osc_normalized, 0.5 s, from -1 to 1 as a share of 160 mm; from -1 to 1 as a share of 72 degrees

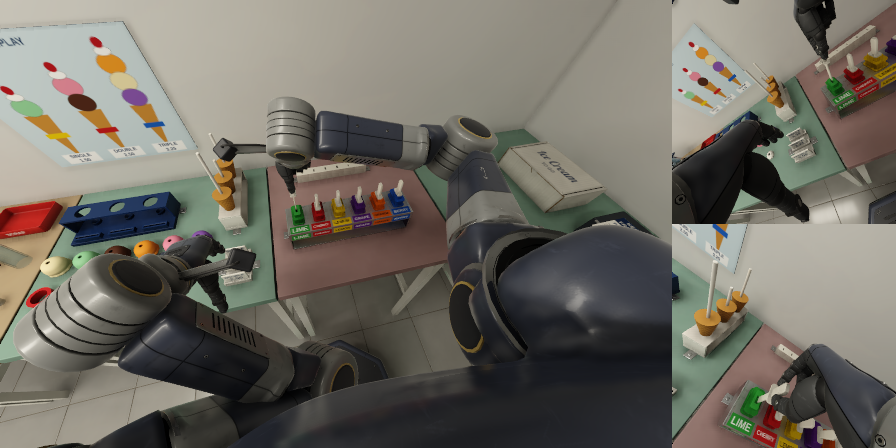R 502 -64 1037, 2 4 -100, 99 -15 1, 6, tips 15 30 124, 16 57 126, 7 45 63, -10 43 56, -22 42 51. L 327 118 1025, 0 0 -100, -100 0 0, 96, tips 15 12 123, 21 -106 124, 4 -106 125, -13 -107 122, -28 -104 102. Base. Camera 101 -27 1421, 54 -21 -82, -36 -93 0

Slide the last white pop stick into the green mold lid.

[0.011, 0.007, -0.118, -0.011, 0.001, -0.003, 1.00, 0.000, 0.000, 0.000, 0.000, 0.000, 0.000, 0.000, 0.000, 0.000, 0.000, 0.000, 0.000, 0.000, 0.000, 0.000, 0.000, 0.000, 0.000, 0.000, 0.000, 0.000, -1.00, 0.000, 0.000, 0.000, 0.000, 0.000, 0.000, 0.000, 0.000, 0.000, 0.000, 0.000, 0.000, 0.000, 0.000, 0.000, 0.000, 0.000, 0.000]
